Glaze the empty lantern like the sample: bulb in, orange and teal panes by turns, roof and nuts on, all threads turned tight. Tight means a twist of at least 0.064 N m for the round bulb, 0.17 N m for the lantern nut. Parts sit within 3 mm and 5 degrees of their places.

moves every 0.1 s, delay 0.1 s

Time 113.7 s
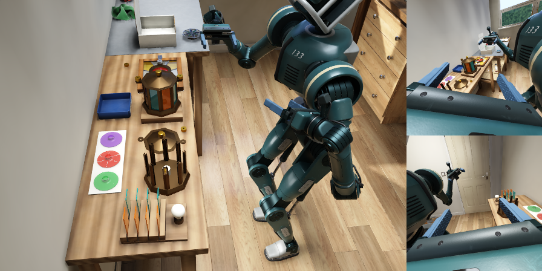C543 R519675566512506401401492488110e558729635 L559668469443507582576543549110e620731439

hold
R500497500 L500497500
R500490500e500491500 L500490500e500491499
R500482500e500482500 L500482500e500482500
R500476500e499476500 L500476500e500476499
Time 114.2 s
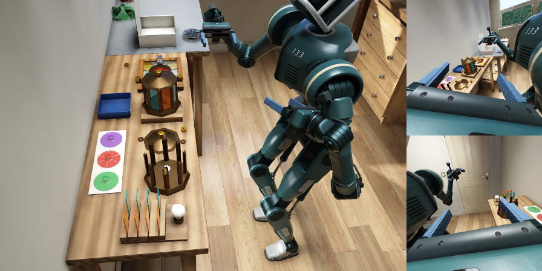C543 R519673566512506401401492488110e558728635 L559666469443507582576543549110e620730438

R500475500e498476501 L500474500e499476497
R500475500e498477501 L500475500e499476497
R500481500e502480500 L500481500e500480502
R500489500e505486498 L500489500e502487507
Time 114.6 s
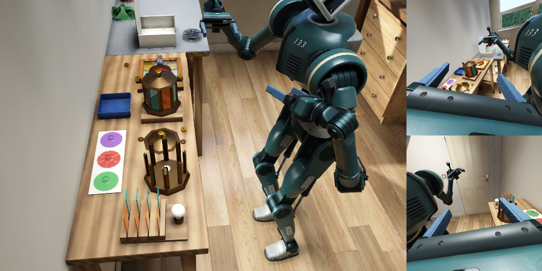C543 R519661566512507401401492488110e557718635 L559654469443507582576543549110e619720437

L500497500
hold
hold
hold
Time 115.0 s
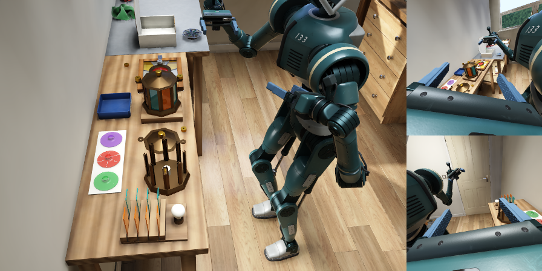C543 R519660566512506401401492488110e559714635 L559653469443507582576543549110e620717439

hold
B502498499
B507494498
B513488497
B520482495
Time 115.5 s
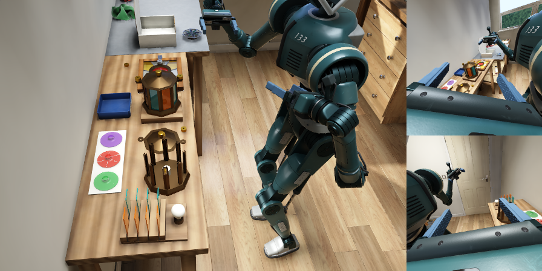C543 R519659567512507401401492488110e557714636 L559653469443507582576543549110e618716440

B527476493
B532472491
B536468490
B539465489
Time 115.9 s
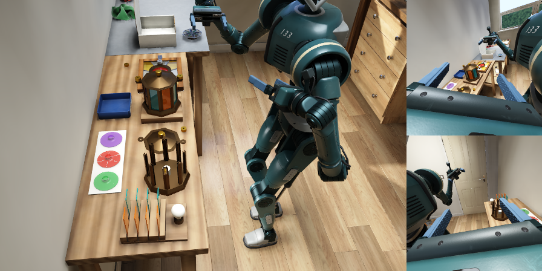C543 R507659577509507401401492490110e548714645 L545653478445507583577543547110e605716447

B541463489
B542462488
B541463488
B539465489
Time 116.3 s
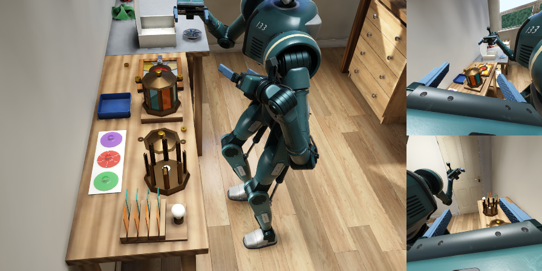C543 R491660591507507400401492493110e532714659 L527653491447507585578543545110e583716460

B536467490
B533471491
B528475492
B523480494
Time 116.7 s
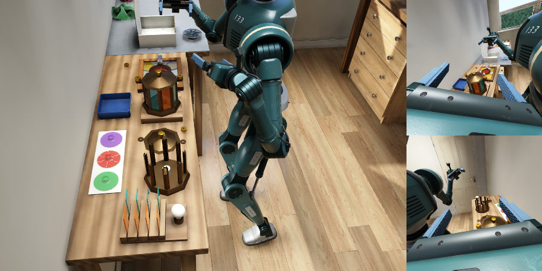C543 R473660608503506400400492496110e518714673 L505653508450507586580543542110e563716473

B516485496
B509492497
hold
hold
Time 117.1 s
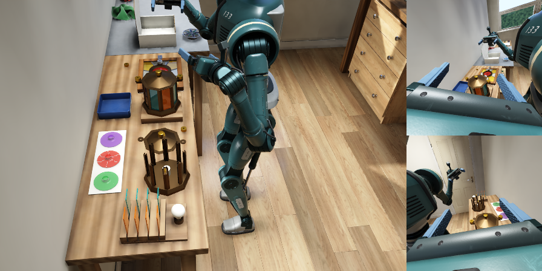C543 R466660616502506400400492498110e512714680 L496653515451507587580543541110e553716479

hold
hold
hold
L496509495503499487460
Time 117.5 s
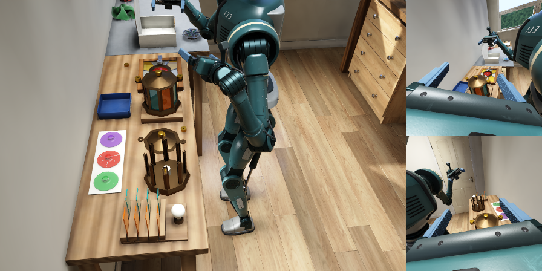C543 R466660616502507400400492498110e512714680 L496653514451507587580543541110e553716479

L492519488505497473460
L490527483507494461460
L489531479509491456462
L488533477509488453500
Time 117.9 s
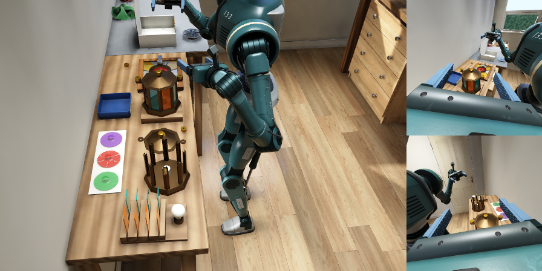C543 R466660616502507400400492498110e512714680 L493659510452518586588512546089e560712475

L488533475508486453500
L490532474508483454500
L491531473508480455500
L491530471507478456500
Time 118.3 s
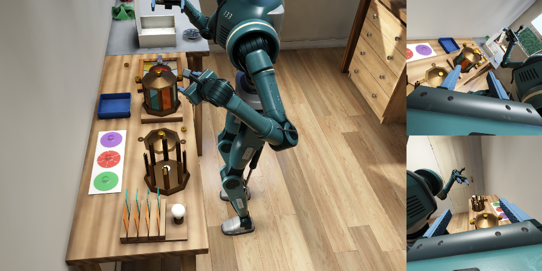C543 R466660616502506400400492498110e512714680 L489673500456540580563451560060e569700467

L492530470506476457500e509467483
L493529468505473459500
L493528467505471460500
L494526466504468462500
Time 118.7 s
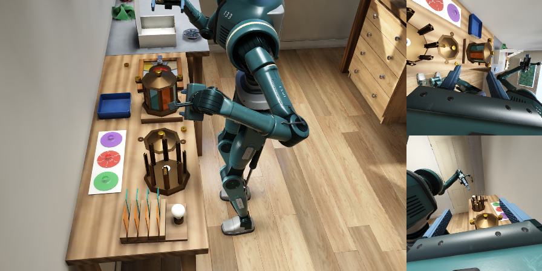C543 R466659616502507400400492498110e512714680 L485686488461560570499424565060e573687460

L494525465503467463500
L495524464502465465500
L496523463501463466500e489485491
L497521462500461468500e488488492
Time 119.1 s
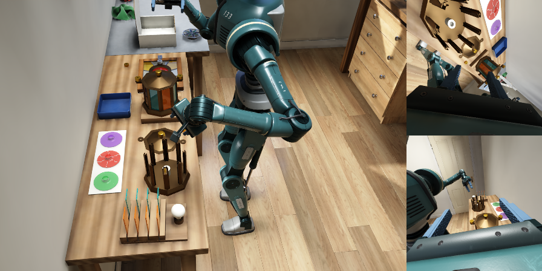C543 R466660616502506400400492498110e512714680 L483697473469577556433441545060e571677455

L497520461499460470500
L497519460497458473500e487488493
L497517459496457475500e486490494
L498515459495456477500
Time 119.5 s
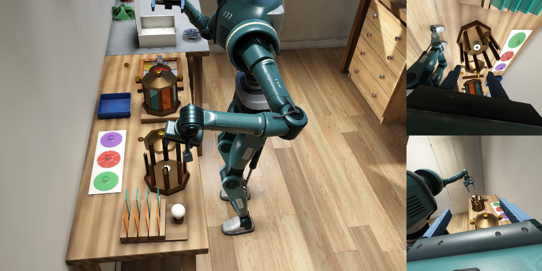C543 R466659616502507400400492498110e512714680 L482705456479590539402479495060e565672452

L499514459494455479500
L499513458493454482500
L499511458492454484500e483489495
L500510459490453486500
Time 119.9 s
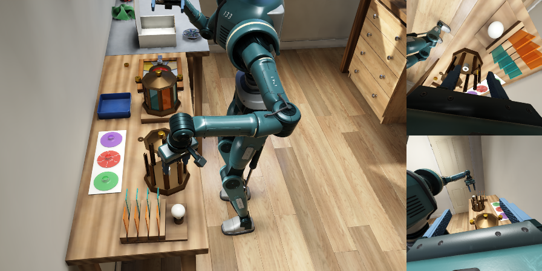C543 R466660616502507400400492498110e512714680 L481711439489597519423504436060e559666449

L501512462489455489500
L500520472492468493500
L498527483496483497500
L498526492498494499500
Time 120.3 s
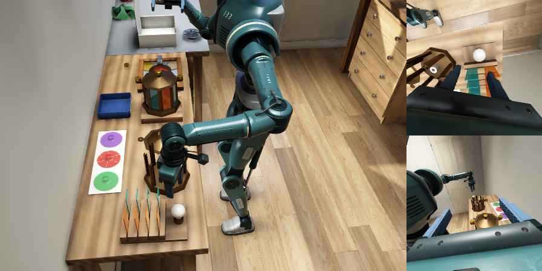C543 R466659616502506400400492498110e512714680 L482717424499600502473502404060e553662448

L499520498
L500510501
hold
hold
